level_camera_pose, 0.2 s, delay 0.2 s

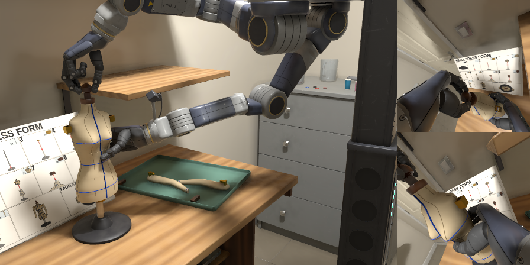R -275 343 939, -63 34 -69, -74 0 67, 54, tips 15 10 124, 20 79 125, 4 79 125, -13 80 122, -28 76 109. L -279 170 931, 0 100 0, 100 0 3, 20, tips 15 -29 124, 24 -64 125, 6 -63 125, -10 -41 64, -21 -39 57. Base. Camera 560, -1 30 95, 100 3 0
R431586485437534431426500567054t500500500i500500500m500500500r500500500l500500500 L430542483500600500600500503020t500500500i500500500m500500500r500500500l500500500 B500500500

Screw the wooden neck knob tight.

R431586485437534430426500567039t501530494i500483497m500492499r500497499l500498500 L430542483501600500596499472005t502478493i498511497m499508497r500500496l500500497
